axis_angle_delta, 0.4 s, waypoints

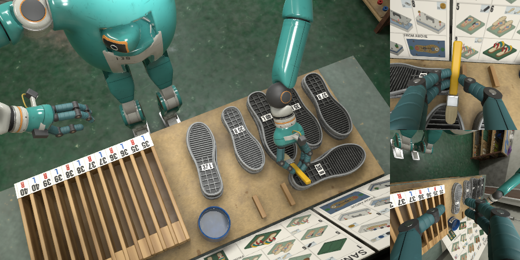R 397 -204 307, 1 71 -70, -1 70 71, 36, tips 0 -27 146, 12 26 147, -12 26 147. L 689 313 114, 76 0 -65, 0 -100 0, 10, tips 0 13 145, 12 -14 146, -12 -14 146. Base. Camera 842 -56 1118, -35 13 -93, 38 92 -2

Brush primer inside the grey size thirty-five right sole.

right position: 0.0 0.0 0.0; gripper: 3.6; thumb: 0.0 0.0 0.0; index: 0.0 0.0 0.0; middle: 0.0 0.0 0.0
left position: -0.9 -0.8 3.2; rotation: -0.88 -0.43 0.23 0.2; gripper: 0.0; thumb: 0.0 -2.3 -1.2; index: 0.0 1.9 -0.8; middle: 0.0 1.7 -0.7
base: 0.0 0.0 0.0
